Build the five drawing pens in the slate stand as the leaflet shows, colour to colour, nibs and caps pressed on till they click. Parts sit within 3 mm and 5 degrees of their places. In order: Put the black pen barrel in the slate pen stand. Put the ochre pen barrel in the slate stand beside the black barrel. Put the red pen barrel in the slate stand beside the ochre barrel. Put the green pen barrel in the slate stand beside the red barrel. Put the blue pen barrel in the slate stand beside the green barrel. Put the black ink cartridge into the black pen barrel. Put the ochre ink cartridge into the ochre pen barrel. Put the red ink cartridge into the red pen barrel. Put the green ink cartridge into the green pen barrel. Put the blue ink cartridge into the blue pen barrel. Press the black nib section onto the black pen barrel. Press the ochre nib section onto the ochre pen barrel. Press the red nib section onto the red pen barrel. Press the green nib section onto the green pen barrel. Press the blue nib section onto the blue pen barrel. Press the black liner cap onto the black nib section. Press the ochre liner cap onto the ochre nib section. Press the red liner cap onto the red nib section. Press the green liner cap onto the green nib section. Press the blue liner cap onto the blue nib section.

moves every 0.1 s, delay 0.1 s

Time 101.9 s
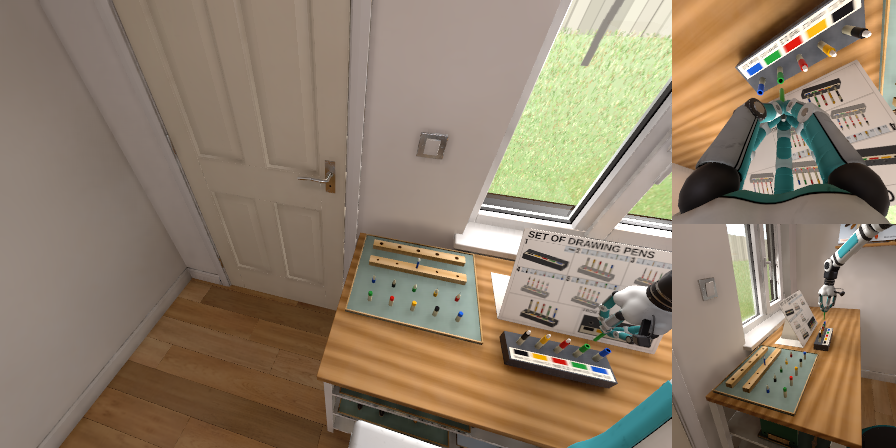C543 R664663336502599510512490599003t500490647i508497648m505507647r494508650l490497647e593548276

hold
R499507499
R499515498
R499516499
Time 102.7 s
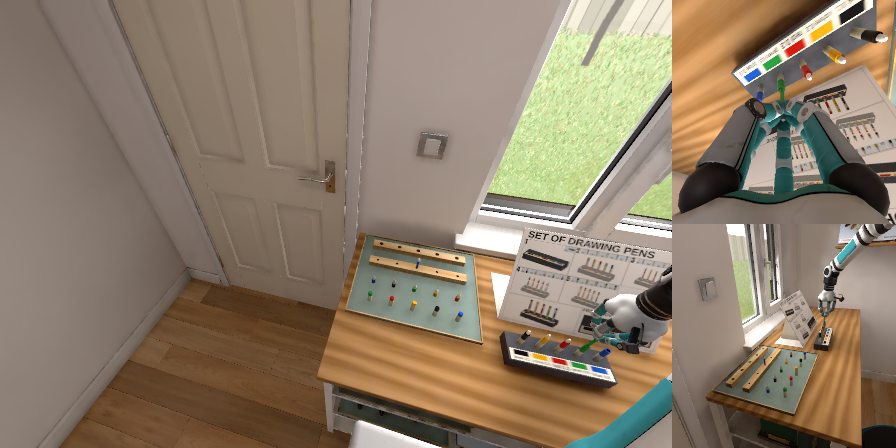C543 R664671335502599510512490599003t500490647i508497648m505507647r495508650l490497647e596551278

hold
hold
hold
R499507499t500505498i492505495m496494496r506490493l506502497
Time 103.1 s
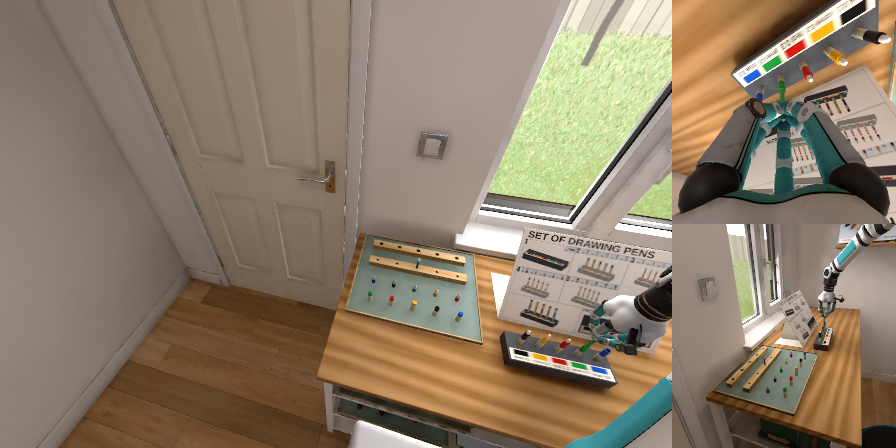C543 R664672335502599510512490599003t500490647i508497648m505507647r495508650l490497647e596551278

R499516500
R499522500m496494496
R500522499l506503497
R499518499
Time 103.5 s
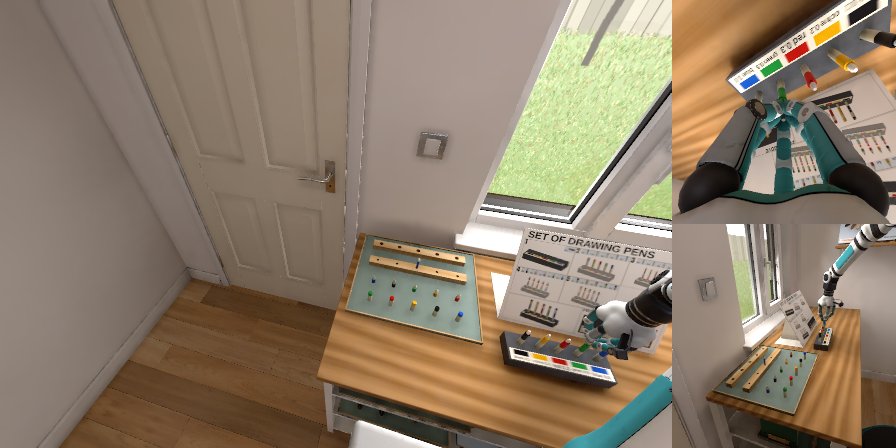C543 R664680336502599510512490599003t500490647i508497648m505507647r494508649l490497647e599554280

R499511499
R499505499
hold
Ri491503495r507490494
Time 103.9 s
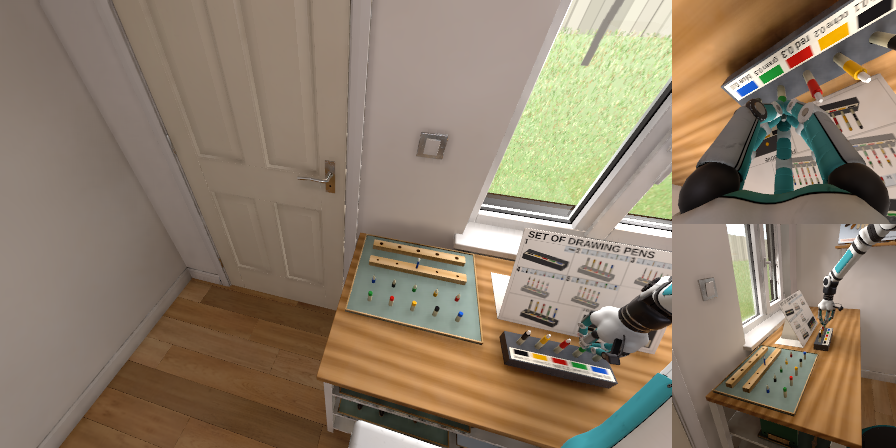C543 R664684336502599510512490599003t500490647i508497648m505508647r494508649l490497647e601556281

hold
Rt500504498i494502497m497495497r505492496l504502498
Rt500501499i498501499m499498499r502497498l502501499
R500498499t500499500i501500500m500501500r499500499l499500500
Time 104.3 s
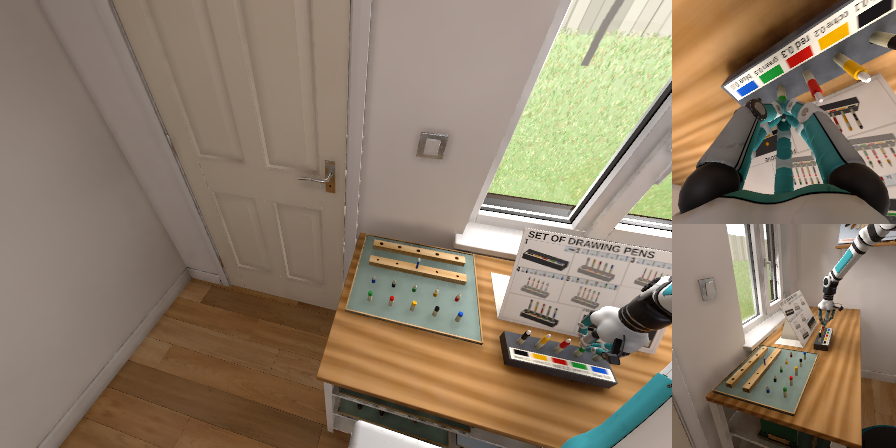C543 R664684336502599510512490599004t500490647i509497649m506508647r494508650l490497648e601556281

Rm500501500r499501499
Rt500499500i501500499m500501500l499500500
Rt500499500i501500499m501501500r499501499
R499497500t500497499i503499499m502502499r498502499l497499499
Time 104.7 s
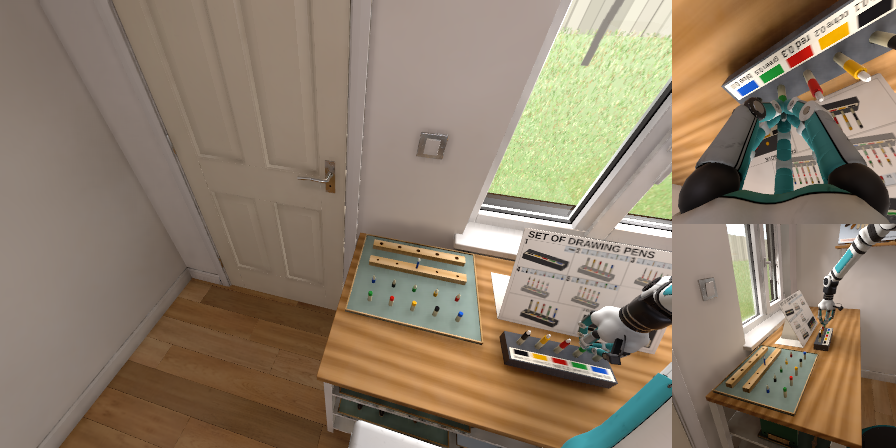C543 R664683336502599510512490599007t500488648i510496648m506509648r493510649l488497648e601556281

R498490500t500494499i507498499m504505499r495506498l494498499
R494484502t500492499i509497499m505507499r495507498l492497499
R483484509t500491500i510497500m506508500r495508499l491497500
R472487517499500500500i507498500l494498500
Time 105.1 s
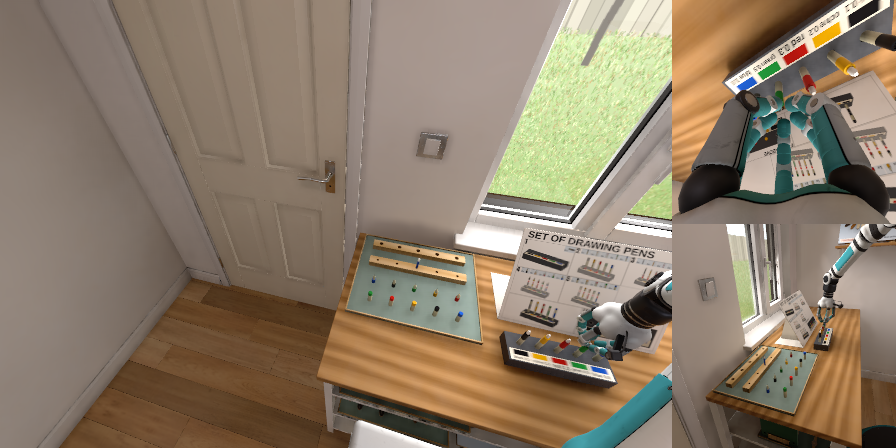C543 R660678338502599510512490599023t500480646i518494647m511515646r488516646l481494646e597553281

R463491523r498503500l497499500
R458495526499500500500
R457498528499500501500
R458499529499500501500
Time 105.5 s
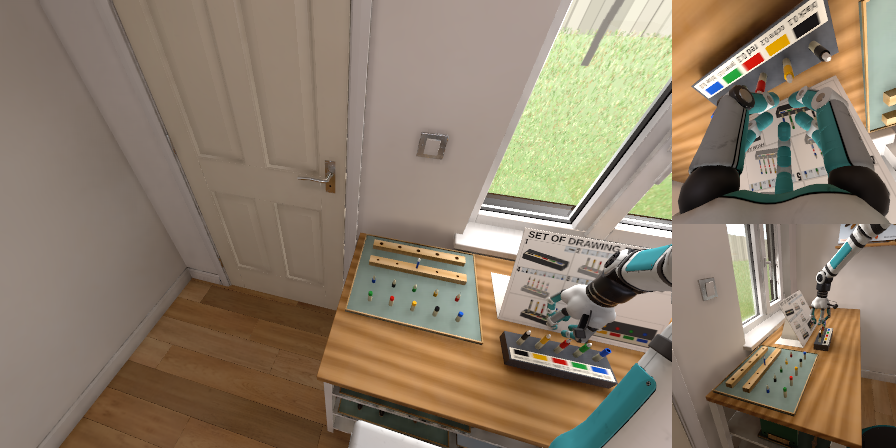C543 R643676349502600508512492599030t500477647i522493647m514519647r487519646l478493647e589550284

R458499530499500501500
R458499530499500501500
R459499530
R460499531499500500500
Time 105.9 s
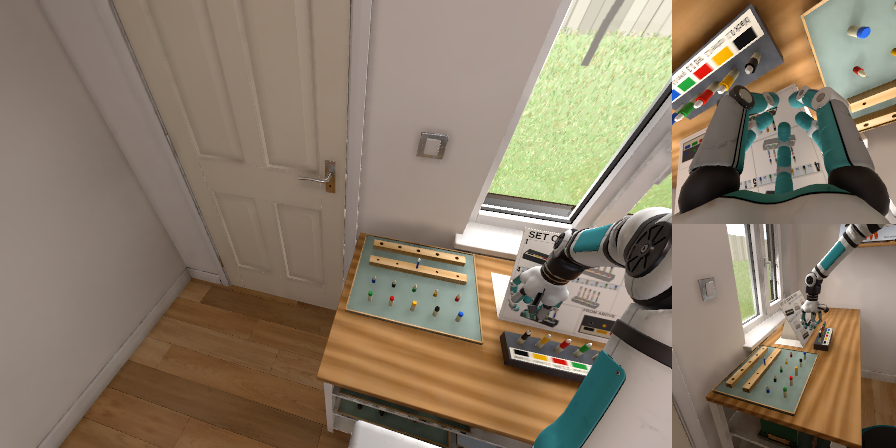C543 R625676362502600506512493599031t500477647i522493647m514519647r487519646l478493647e581550290

R460500531
R460500532499500501500
R462500533
R463501533499500501500
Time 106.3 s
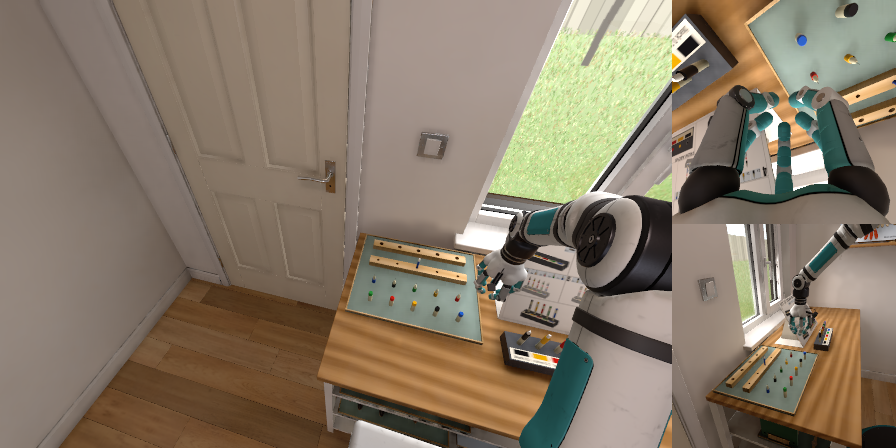C543 R607676376502600504513496599031t500477647i522493647m514519647r487519646l478493647e575553297

R463502533
R463501535
R464502535500500501500
R464503535499500501500
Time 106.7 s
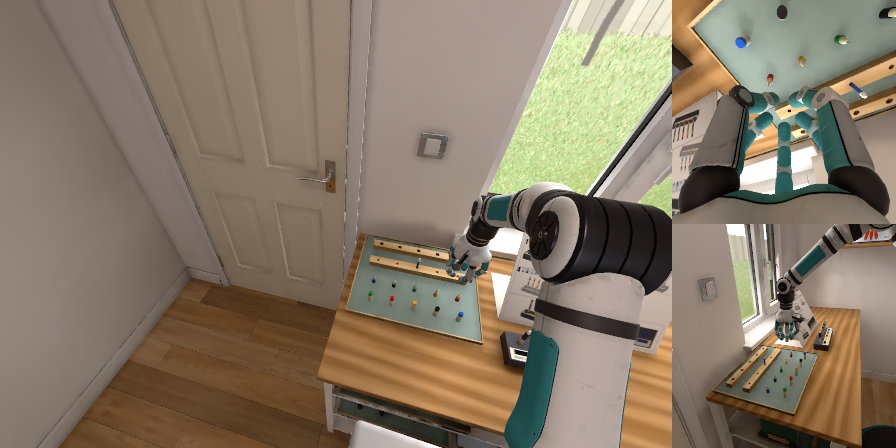C543 R590677392501600503513497599031t500477647i522493647m514519647r487519646l478493647e569560306

R465505536499500501500
R467507535
R471509531500500500500
R477510526500500500500
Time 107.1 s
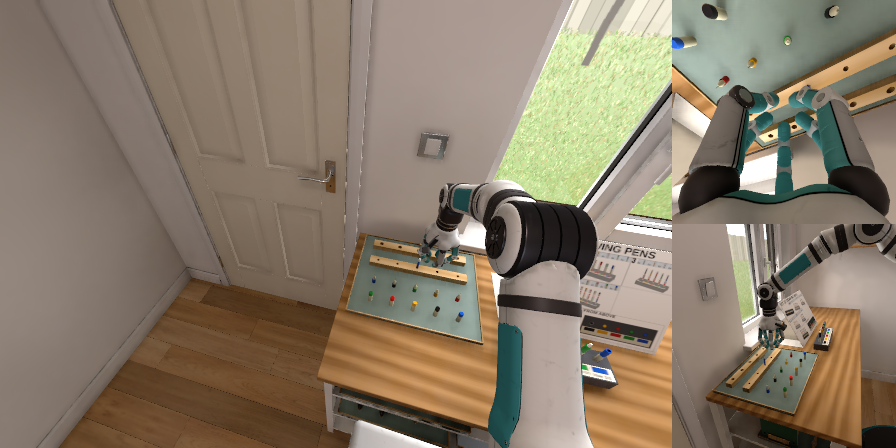C543 R576681407501600501513499599031t500477647i522493647m514519647r486519646l478493647e563570316

R485511518500499501500
R492510509500499501500
R497506503
hold
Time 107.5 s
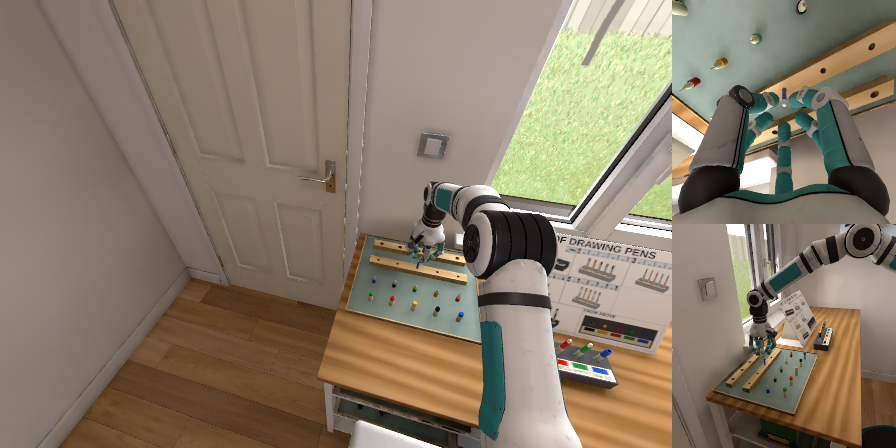C543 R571685412500600500512500599031t500477647i522493647m514519647r486519646l478493647e561577321

hold
R501498499
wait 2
R502499499
hold
R502498498
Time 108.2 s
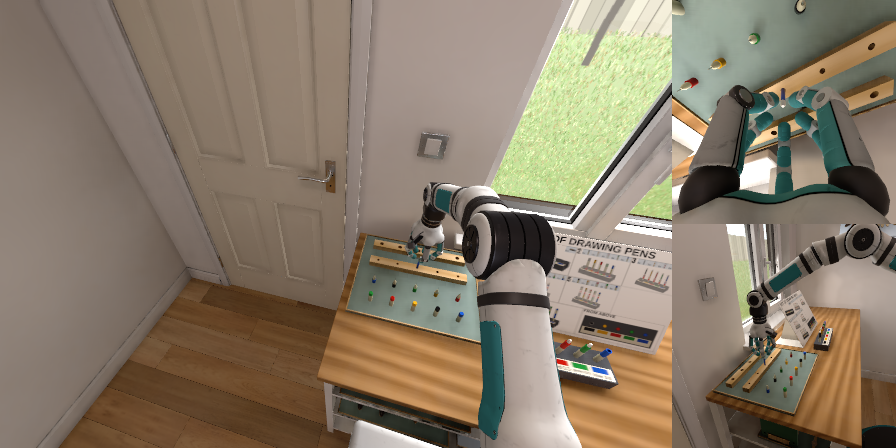C543 R571685412500600500512500599031t500477647i522493647m514519647r486519646l478493647e562577321

R501498498
hold
hold
R500507499t500504500i497501500m498497500r502497500l503501500
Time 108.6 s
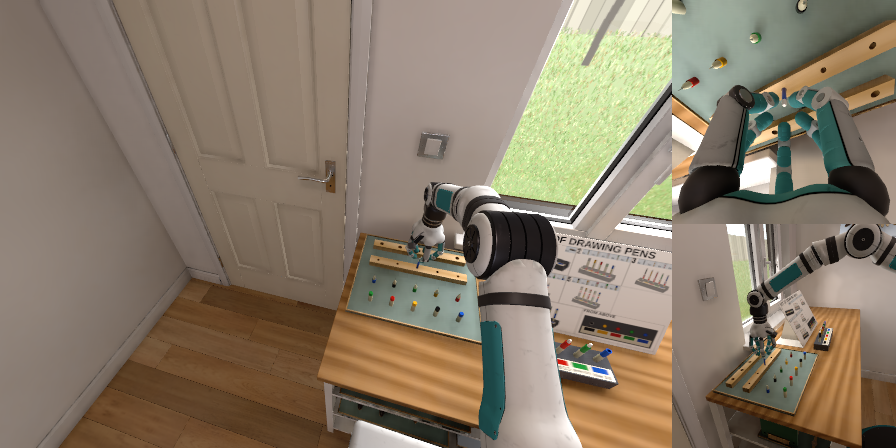C543 R571685412500600500512500599031t500477647i522493647m514519647r486519646l478493647e562577321

R500515499t500505500i495502500m497496500r502496500l505501500
R500516498t500505500m497496500r502496500
R500511498t500505500i495502500m497496500r503496500l505501500
R500505499t500505500i495502500m497496500r503496500l505502500
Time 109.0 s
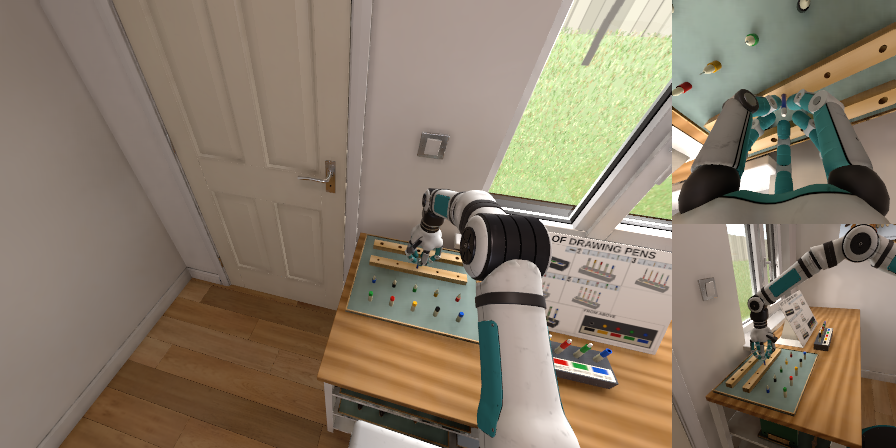C543 R571692412500600500512500599020t500483647i517495647m511515647r489515647l483494647e562580322

Rt500505500i495502500m497496500r503496500l505502500
Rt500505500i494502500m497495500r503496500l505502500
Rt500505500i494502500m496495500r503496500l505502500
Rt500506500i494502500m496495500r503496500l506502500
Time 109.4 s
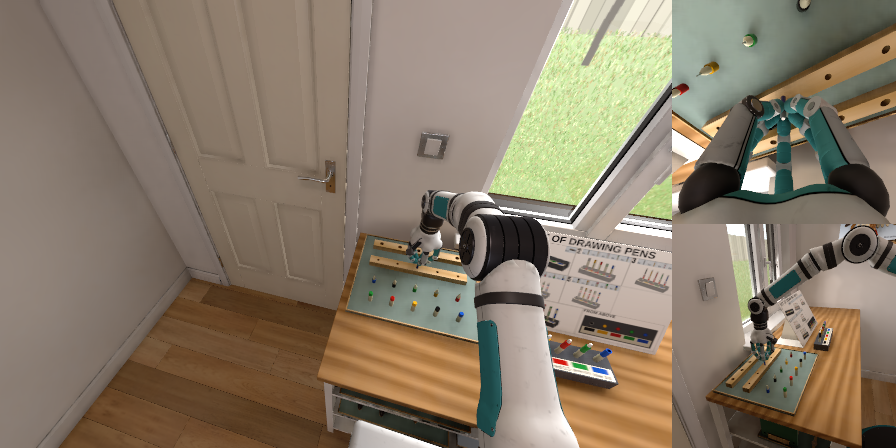C543 R571692412500600500512500599009t500489647i512497648m507510648r492511647l488496647e562580323

Rt500506499i492502501m495494500r504495499l506502499
Rt500506499i492502501m495493501r504494500l508502501
Rt500504498i492502497m496494496r503496497l506502497
R501500498t500507495i489504491m493490490r506492493l510503492
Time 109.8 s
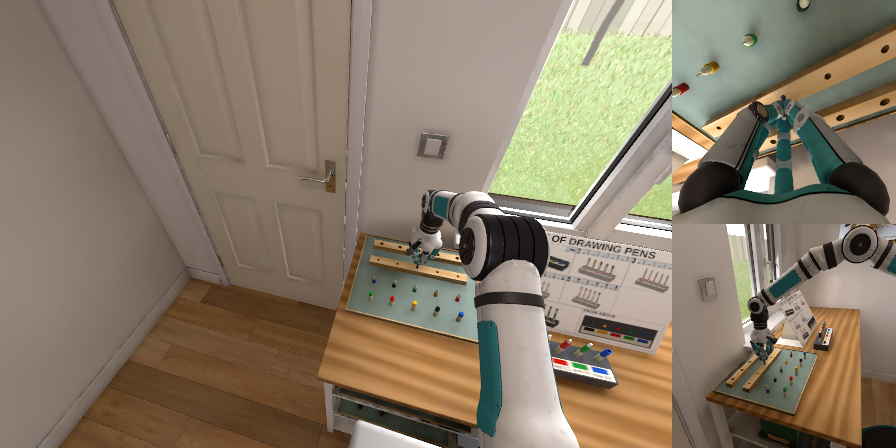C543 R571692412500600500512500599004t500491648i509497651m505508651r493509649l491497650e562580323

Rm493490490l510503491
Rt500505497i493503494m495493494r504494496l508503495
Rr503495497l507503496
R501497499
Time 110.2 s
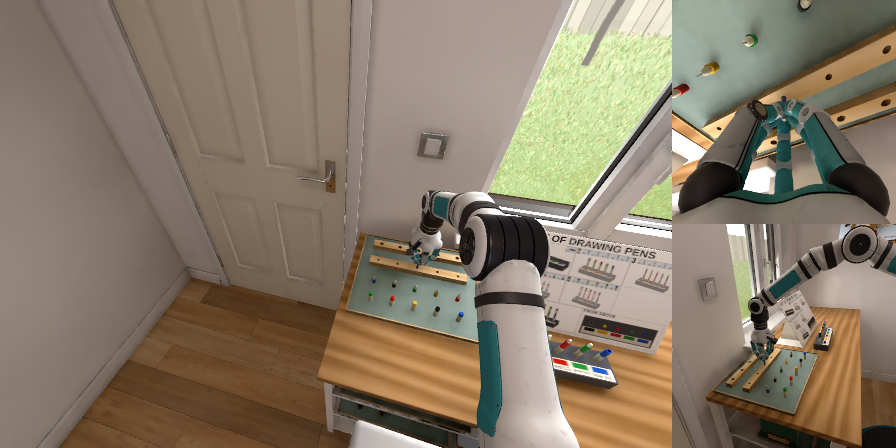C543 R571692412500600500512500599004t500491647i509498648m505509648r494509647l491497648e562580323

R501489499
R501479498
R504468496
R510461492
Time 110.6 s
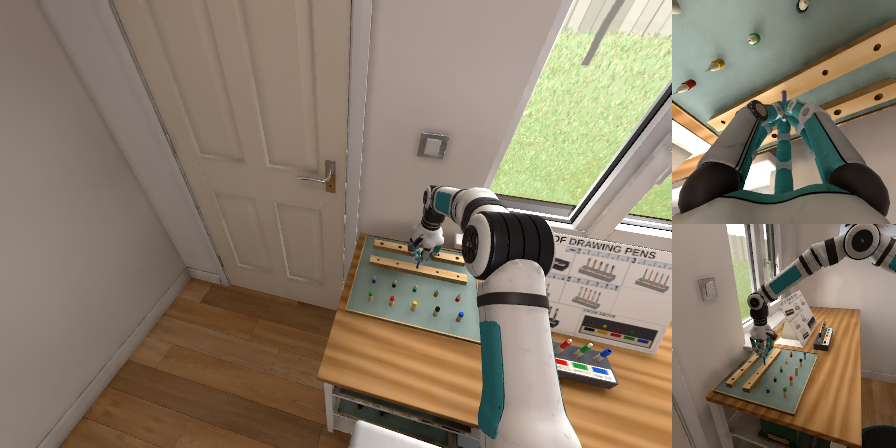C543 R572684412500600501512499599004t500492647i509498648m505509648r493509647l491497648e562576320

R521461483
R531466475
R537473470
R540480468i492503495m494492494r504494496l508503495
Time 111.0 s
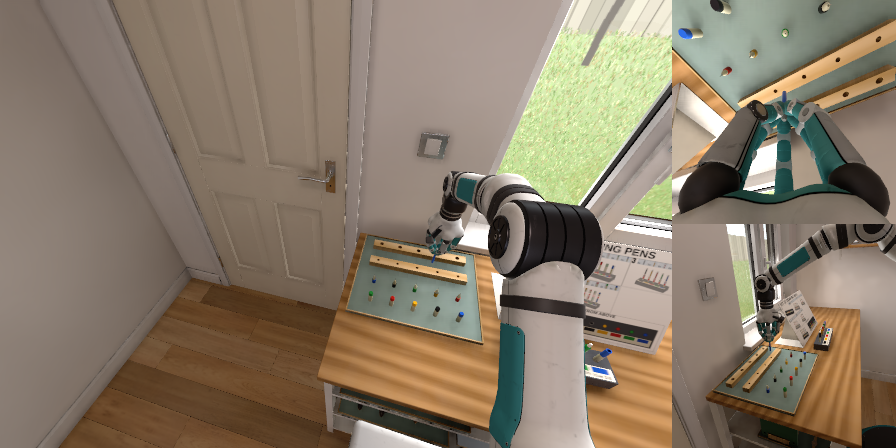C543 R582670404500600501512499599004t500492647i509498648m505509648r493509647l491497648e565567313

R542485467t500505497m493491493r505493495l509504494
R543488466i491503494
R543491465t500506497
R543493465l509504494
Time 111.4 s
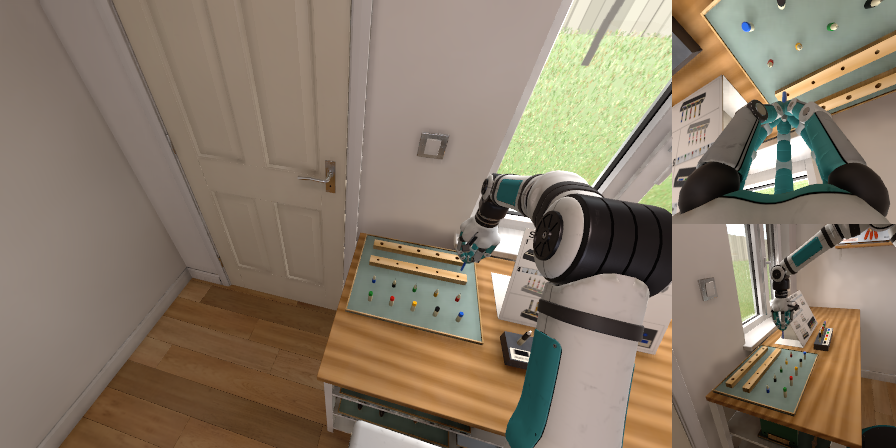C543 R602664388500600501512499599003t500492647i509498648m505509648r494509647l491497647e573556301

R543495466m493490493
R544496466
R544497465
R543498465
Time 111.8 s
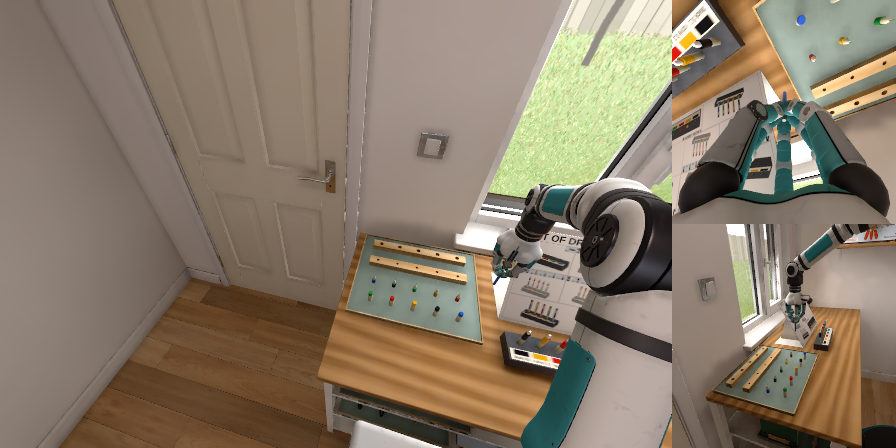C543 R619663376500600501512499599003t500492647i509498648m505509648r494509647l491498647e578553295

R543499465
R543499466
R543499466
R543499465
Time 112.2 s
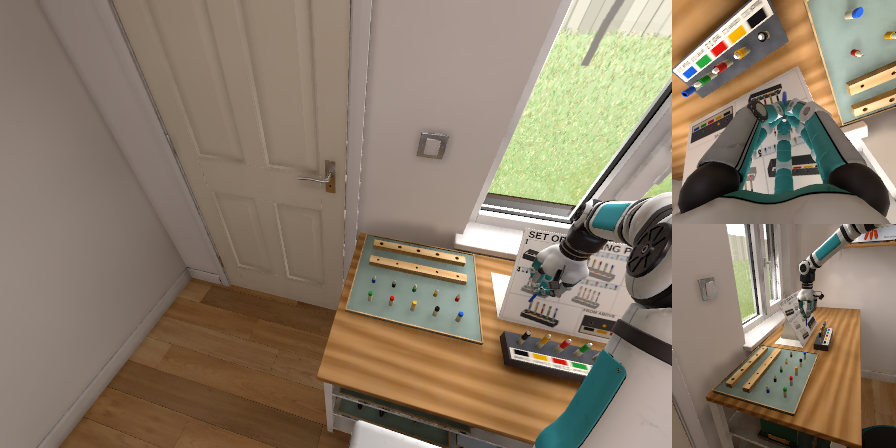C543 R641662359500600501512499599003t500492647i509498648m505509648r494509647l491498647e587551288

R543499465
R543500466
R543500466
R542499466
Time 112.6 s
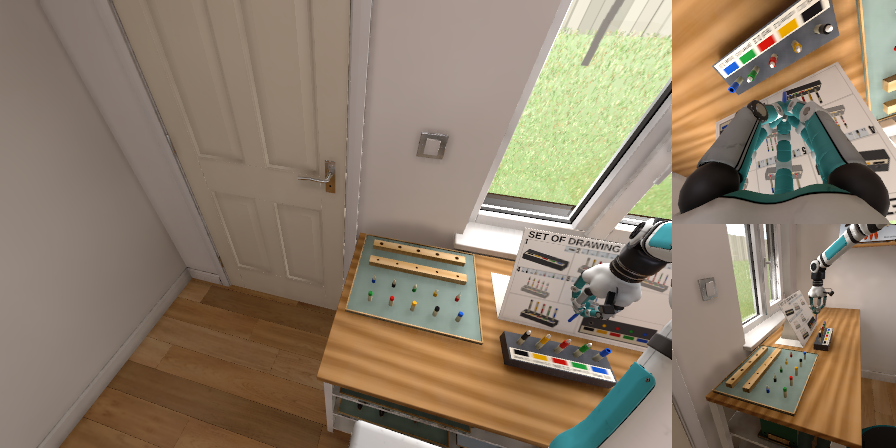C543 R660663345499600501512499599003t500492647i509498648m505509648r494509647l491498647e594553283

R537499470
R530499475
R521499482
R514499488
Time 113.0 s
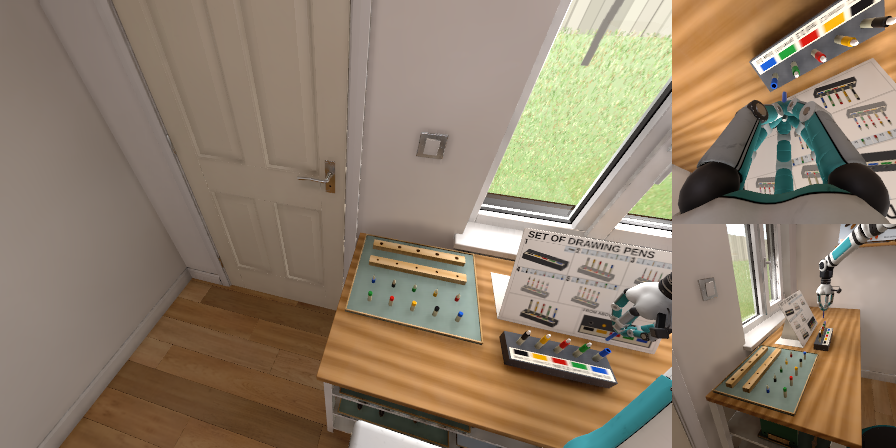C543 R674663334499600501512499599003t500492647i509498648m505509648r494509647l491498647e600555280

R506499494i492503495m492490493
hold
hold
hold
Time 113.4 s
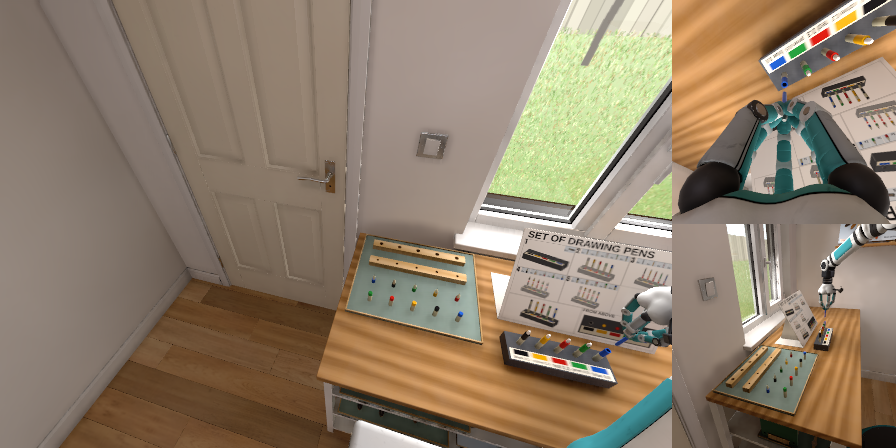C543 R676663333500600500512500599003t500492647i509498648m505509648r494509647l491498647e601555279

hold
hold
R498499500
hold
hold
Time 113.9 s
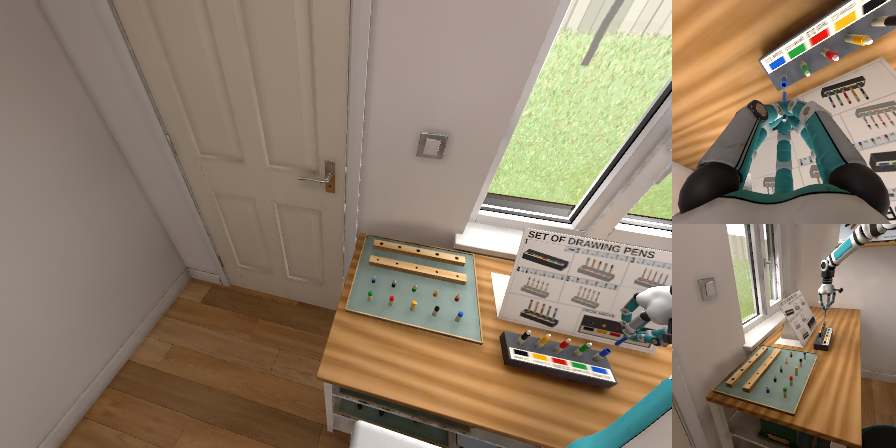C543 R676663333500600500512500599003t500492647i509498648m505509648r494509647l491498647e601555279

hold
R499507498
R499515498
R499516498
R499513499i493504496l510504494
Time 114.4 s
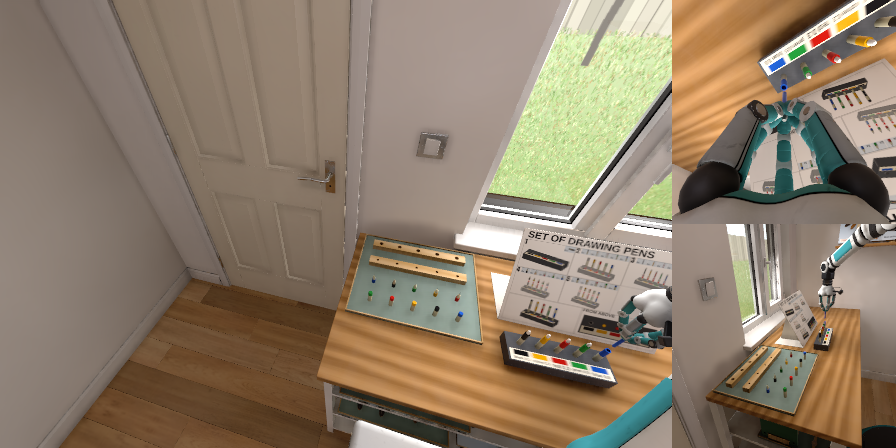C543 R676667333500600500512500599003t500492647i509498648m505509648r494509647l491498647e603557280

R499510499
R499507499
R499503499
hold
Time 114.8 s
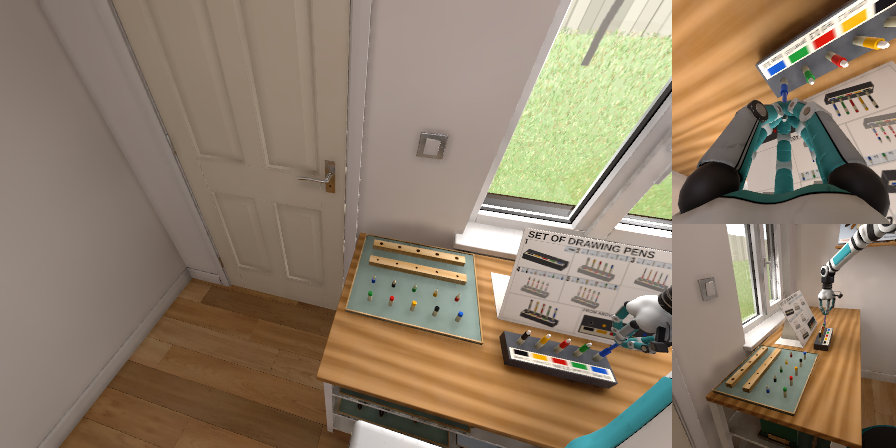C543 R676671333500600500512500599003t500492647i509498648m505509648r494509647l491498647e604558281

hold
R499508499
R499517500
R499522500
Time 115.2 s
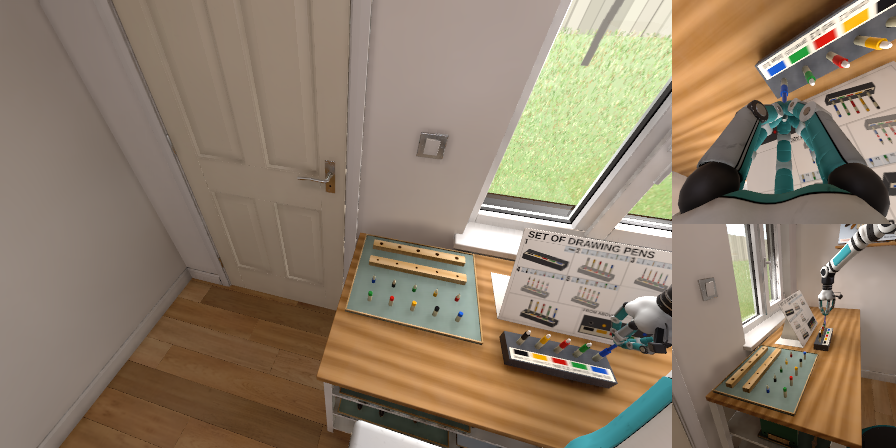C543 R676673333500600500512500599003t500492647i509498648m505509648r494509647l491498647e604558281

R499522500
R499518499
R499511499
R499505499
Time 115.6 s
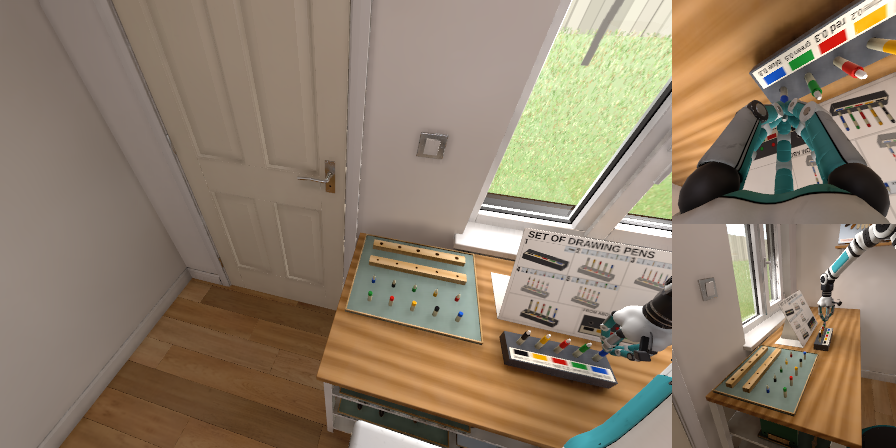C543 R675683333500600500512500599003t500492647i509498648m505509648r494509647l491498647e607563284

hold
Ri493502496m492489492
hold
Rt500504498i494502497m494492494r503495497l507503496
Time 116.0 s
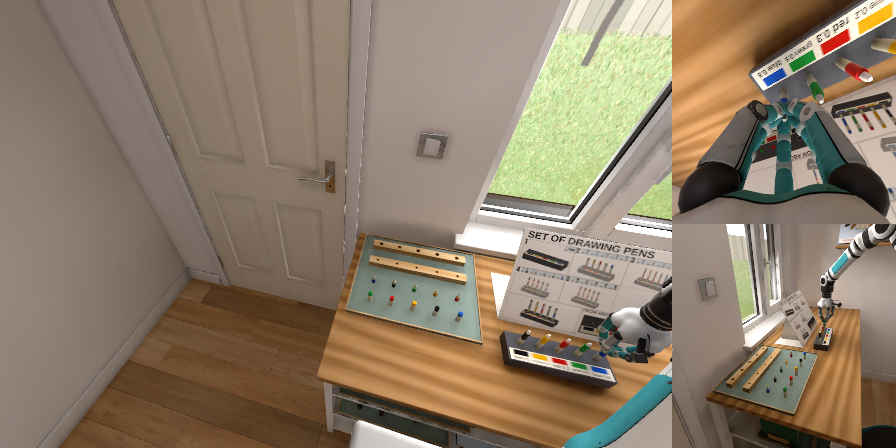C543 R676684333500600500512500599003t500492647i509498648m505509648r494509647l491498647e607563284

Rt500501499i498501499m498497498r501498499l502501499
R499499499t500499500i501500500m500501500r500501500l499500500
hold
Rt500499500i501500500m500501500r499501500l499500500
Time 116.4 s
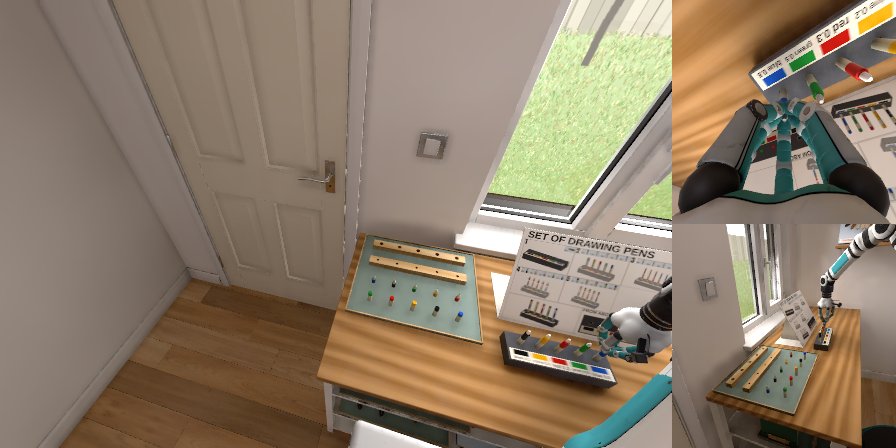C543 R675684333500600500512500599006t500491647i510497648m506510648r493510647l490497647e607563284

R500498499t500499500m500501500l499500500
R499496499t500497500i503499500m502502500r498502500l497499500
R498490500t500494500i506498499m504505499r496505500l494498500
R495484502t500491499i508497498m505506498r495507499l492497499
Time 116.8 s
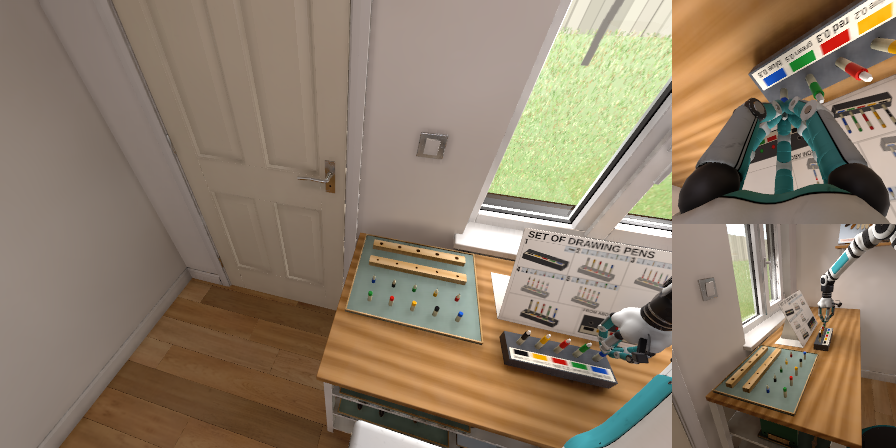C543 R675683333500600500512500599010t500488647i512497648m507512648r492511647l487497647e607562283

R483483508t500491499i509497499m505506499r494508500l492497499
R471486514i506497500r496505500
R461491519t500497500r499502500
R455495522i501499500r501499500
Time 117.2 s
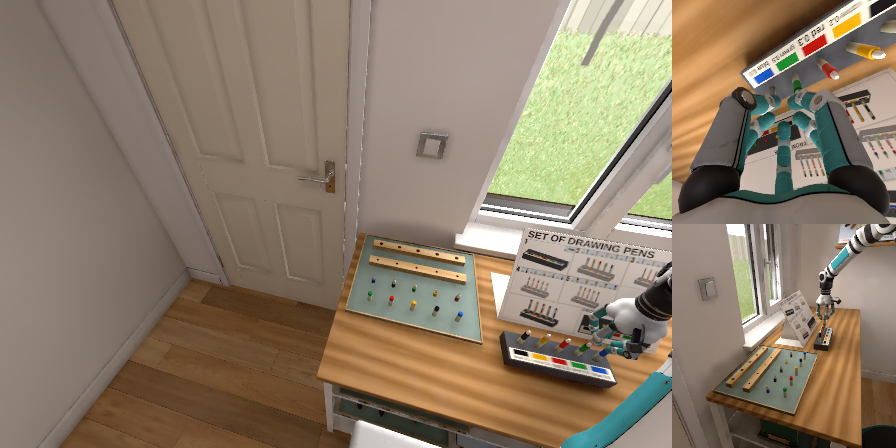C543 R669677336500600500512500599027t500479646i520494647m512517647r487518646l480494646e602558283

R453497523r501499500
R453498523
R454499523
R454500523
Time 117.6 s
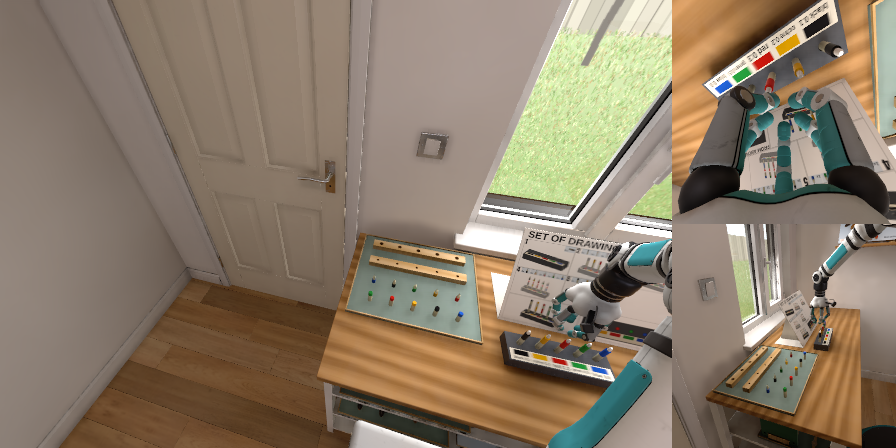C543 R646676347500600500512500599028t500478646i521493647m513518647r487518646l479494646e590552287

R454500523
R454499523
R454500523
R454500523
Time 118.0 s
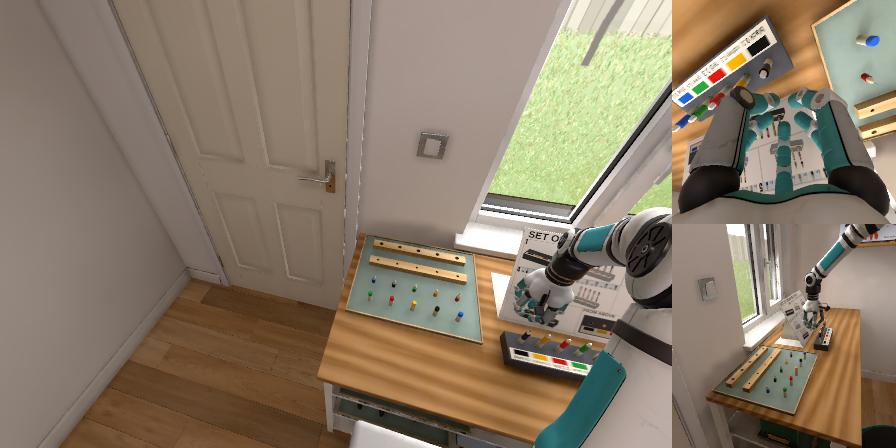C543 R626676358501600500512500599028t500478646i521493647m513518647r487518646l479494646e581550290

R454501523
R454501523
R455501523
R455502522
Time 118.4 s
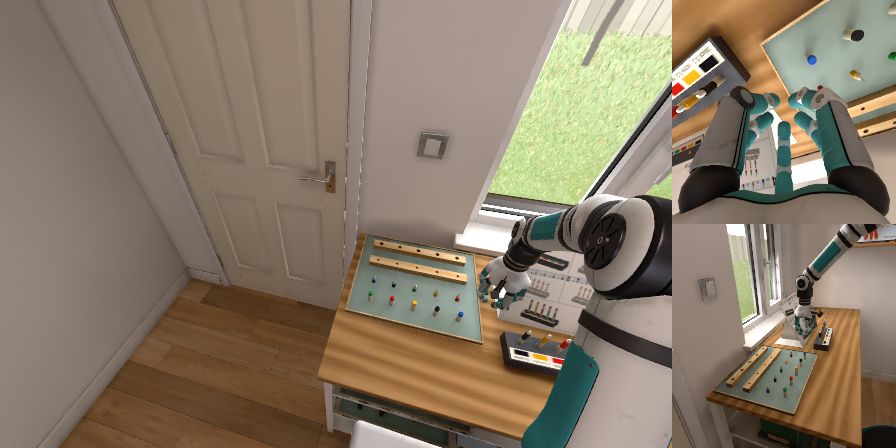C543 R605677368501600500512500599028t500478646i521493647m513518647r487518646l479494646e573551295

R455503522
R455503523
R455503523
R455504522
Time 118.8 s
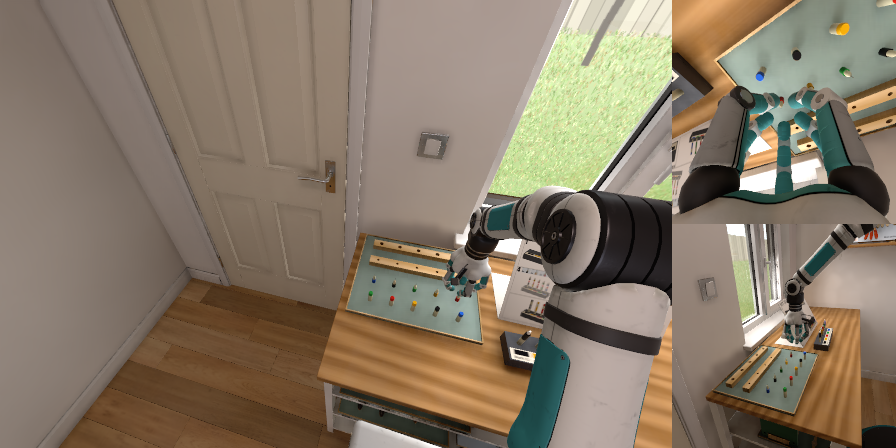C543 R585678378501600500512500599028t500478646i521493647m513518647r487518646l479494646e566553301

R455506522
R455508522
R456510522
R458512521
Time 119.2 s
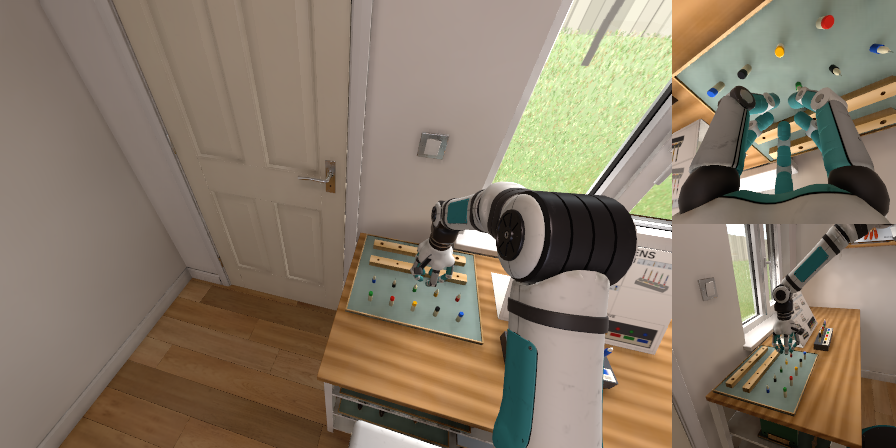C543 R567681387501600500512500599028t500478646i521493647m513518647r487518646l479494646e559557306

R464515518
R472518514
R483517509
R491514504
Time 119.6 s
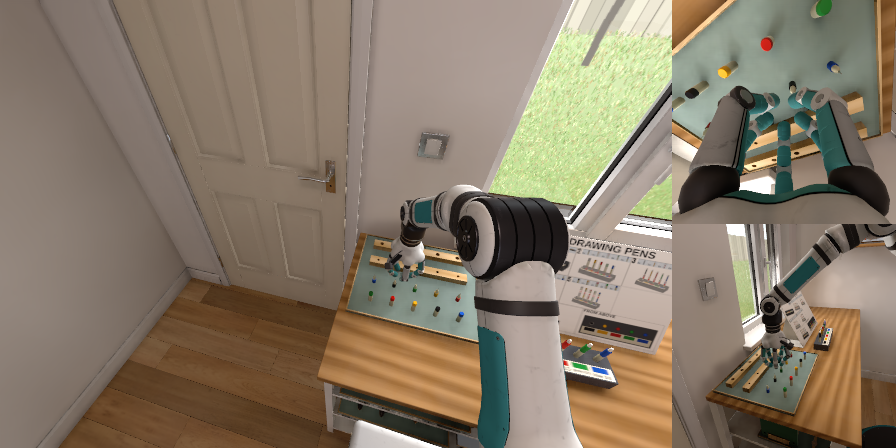C543 R550689396500600500512500599028t500478646i521493647m513518647r487518646l479494646e552566314

R497507500
hold
hold
R501499499500501500500
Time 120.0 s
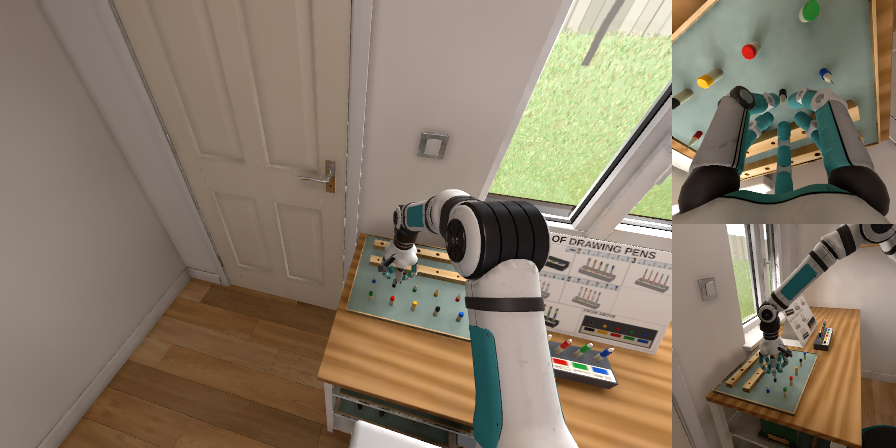C543 R548692396500600500512500599028t500478646i521493647m513518647r487518646l479494646e551567315

R501499499
R501507499t500503500i497501500m498496499r502498500l503500500
R502521498t500505500i495502500m497495499r503496500l504501500
R502529498t500505500m497495500l504501500
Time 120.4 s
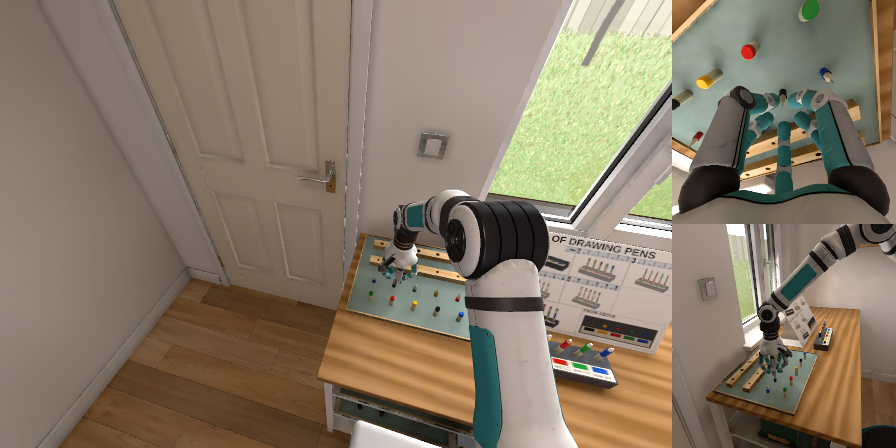C543 R549695397500600500513500599025t500480647i520494647m512516647r488517646l480493646e551570317

R501527499t500505500i495502500m497496500r503496500l504501500
R501517499t500505500i495502500m497496500r503496500l504501500
R501506498t500505500i495502500m497496500r503496500l504501500
Rt500505500i494502500m497496500r503496500l505502500
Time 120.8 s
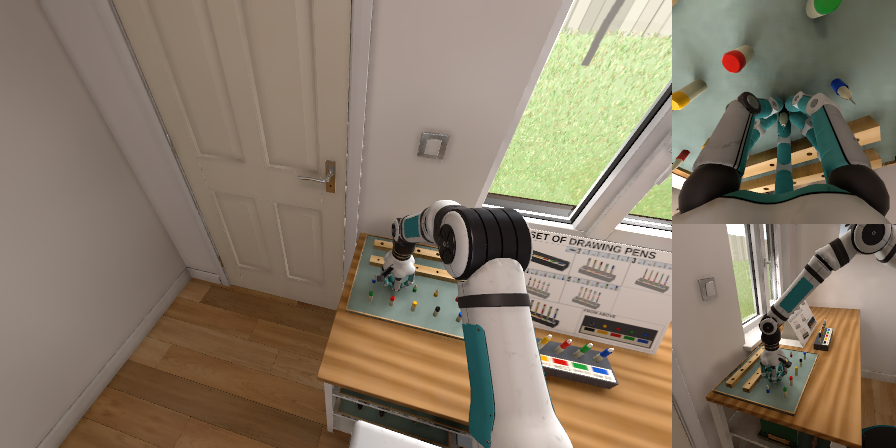C543 R549705396500600500513500599014t500485647i515496647m509512647r491513647l484495647e551574320

Rt500500499i494502500m500499500r503496500l505502500
Rt500499499i498500499m500500499r500499499l505502500
Rt500503498i495501497m497496497r502497497l503501498
R500500499t500507497i491503494m494492495r505493495l507502495
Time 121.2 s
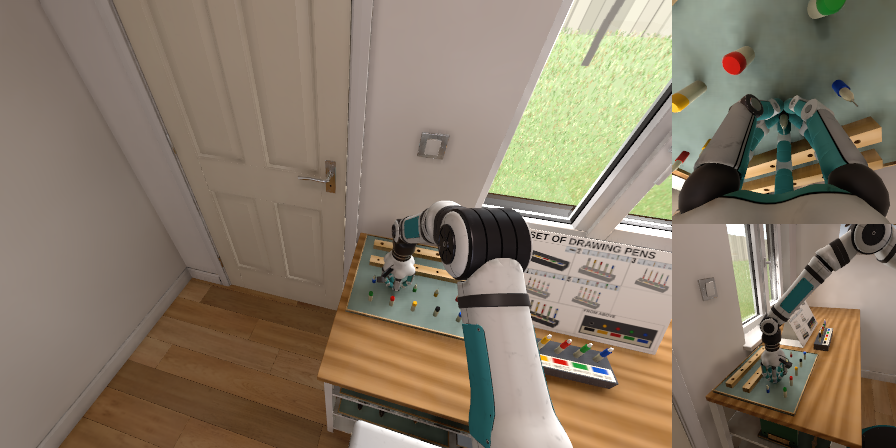C543 R549705396500600500513500599011t500486646i512496648m508511647r492511647l488496648e552574320

Rt500510496i487504492m492489493r507489493l511503492
Rt500507497i489503494m494491495r506491495l509503495
hold
R501499499l508503496
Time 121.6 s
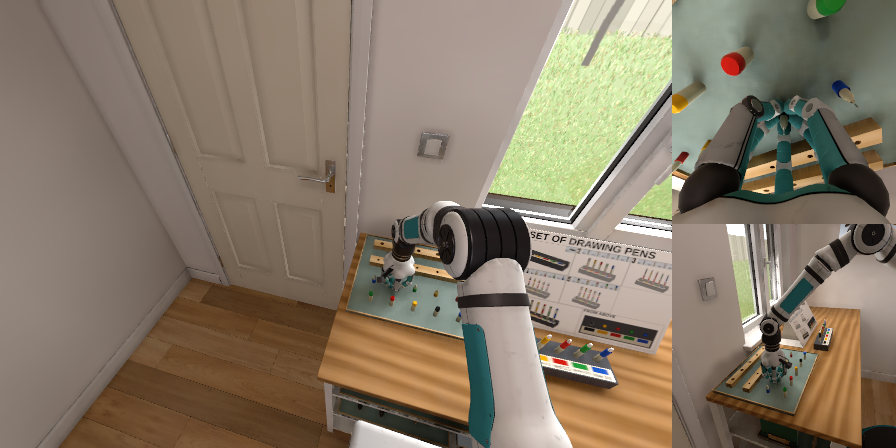C543 R549705396500600500513500599008t500488647i511497647m507510647r493510647l488496646e551574320

R502499499l508503495
hold
hold
R502490499t500508496i489504494m493490494r507491494
R502480498m493490493
